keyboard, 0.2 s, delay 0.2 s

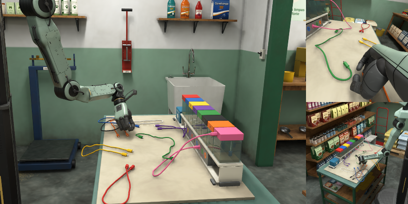R -100 554 1581, 46 88 -7, -16 0 -99, 5, tips 23 39 128, 24 73 130, 8 52 90, -14 49 80. Base. Camera 595, 0 24 97, 100 -2 0

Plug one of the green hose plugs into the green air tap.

> d15 f12 s15 q3 z3
